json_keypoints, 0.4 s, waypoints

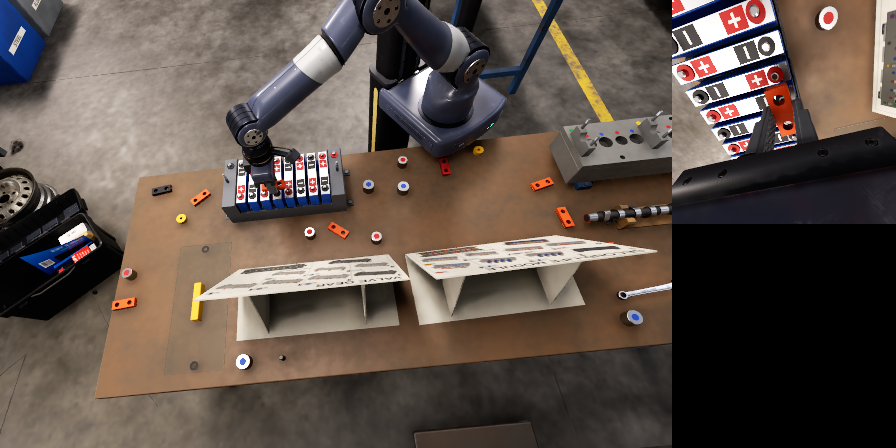R -5 -568 999, 1 0 -100, 87 -50 0, 23. Base. Camera 527 -678 1756, -39 21 -90, 58 81 -7
{"arm": {"points": [-5.5, -568.4, 1118.5, -23.3, -557.1, 998.4, 14.1, -578.7, 998.6]}, "base": [0.0, 0.0, 0.000]}

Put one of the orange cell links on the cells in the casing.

{"arm": {"points": [-16.5, -584.2, 1104.5, -24.8, -579.1, 984.5, -7.6, -589.3, 984.5]}, "base": [0.3, 0.0, 0.001]}
